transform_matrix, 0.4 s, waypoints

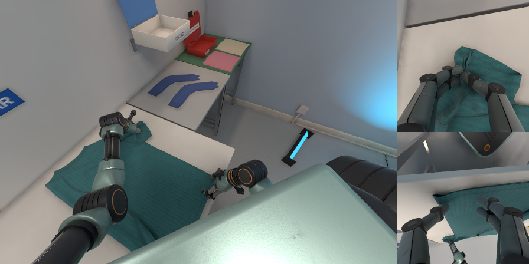R 283 -147 835, 30 41 -86, -67 73 12, 51, tips 0 -35 145, 12 34 146, -12 34 147. L 714 96 828, 50 -17 -85, -72 -63 -30, 0, tips 0 5 143, 12 -8 145, -12 -10 145. Base. Head -22 54. Camera 120 -28 1485, 54 -22 -81, -38 -92 0
right matrix: -0.677 -0.674 0.296 0.283 -0.545 0.729 0.414 -0.147 -0.494 0.119 -0.861 0.835; gripper: 0.051; thumb: 0.000 -0.035 0.145; index: 0.012 0.034 0.146; middle: -0.012 0.034 0.147
left matrix: 0.486 -0.716 0.501 0.714 -0.758 -0.631 -0.167 0.096 0.436 -0.299 -0.849 0.828; gripper: 0.000; thumb: 0.000 0.005 0.143; index: 0.012 -0.008 0.145; middle: -0.012 -0.010 0.145
base: 0.000 0.000 0.000
head: -0.393 0.944

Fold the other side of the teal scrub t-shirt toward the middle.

right matrix: -0.677 -0.674 0.296 0.287 -0.545 0.729 0.414 -0.153 -0.494 0.119 -0.861 0.828; gripper: 0.046; thumb: 0.000 -0.031 0.145; index: 0.012 0.031 0.146; middle: -0.012 0.031 0.147
left matrix: 0.486 -0.716 0.501 0.714 -0.758 -0.631 -0.166 0.096 0.436 -0.299 -0.849 0.828; gripper: 0.001; thumb: 0.000 -0.001 0.140; index: 0.012 -0.002 0.143; middle: -0.012 -0.004 0.143
